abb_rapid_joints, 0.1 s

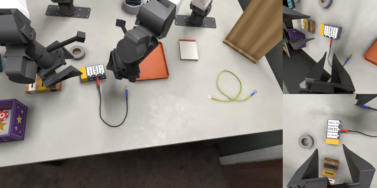R joints 6 30 79 79 75 62, 402 -181 888, -16 25 -96, 84 54 0, 75. L joints 34 29 79 41 71 53, 415 -52 909, 21 -55 -81, -16 80 -58, 21. Camera 750 33 1446, -41 4 -91, -4 100 6
T_ROB_R: MoveAbsJ [6.0,30.3,78.5,79.2,74.8,62.1], vmax, fine, tool0;
T_ROB_R: g_MoveTo 75.0;
T_ROB_L: MoveAbsJ [34.4,29.3,79.3,40.8,70.5,53.0], vmax, fine, tool0;
T_ROB_L: g_MoveTo 20.6;

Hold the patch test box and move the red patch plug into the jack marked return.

T_ROB_R: MoveAbsJ [5.8,29.0,83.2,75.4,72.8,68.5], vmax, fine, tool0;
T_ROB_L: MoveAbsJ [36.0,31.0,81.6,32.9,69.6,57.3], vmax, fine, tool0;
